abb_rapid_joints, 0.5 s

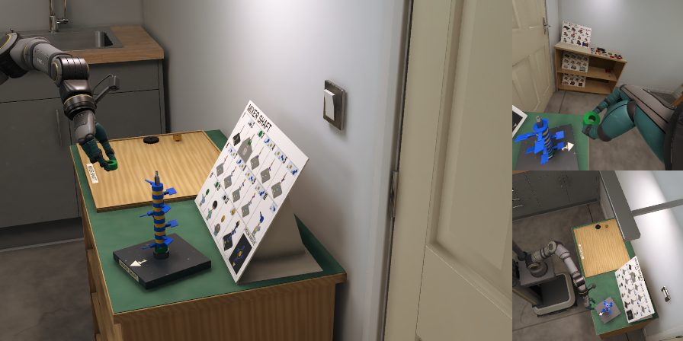R joints -5 53 -84 82 45 44 55, 424 -451 246, 45 -22 -86, -44 -90 0, 13, tips 13 20 104, 12 54 106, 6 37 57. Torso joints 505. Base. Camera 279 -1770 760, 30 87 -38, 94 -33 0
MoveAbsJ [-4.7,53.0,-83.7,81.8,44.6,44.3,54.9], vmax, fine, tool0;
g_MoveTo 13.4;
Set_thumb [13.4,19.5,104.3];
Set_index [12.5,54.3,105.9];
Set_middle [5.7,36.7,56.9];
Set_torso [505.1];
Set_base [0.0,0.0,0.0];

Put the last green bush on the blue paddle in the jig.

MoveAbsJ [-4.9,53.1,-84.1,82.0,44.5,44.4,55.4], vmax, fine, tool0;
g_MoveTo 0.0;
Set_thumb [14.1,25.4,103.3];
Set_index [13.9,48.2,104.3];
Set_middle [5.6,36.4,56.3];
Set_base [66.2,0.8,0.0];
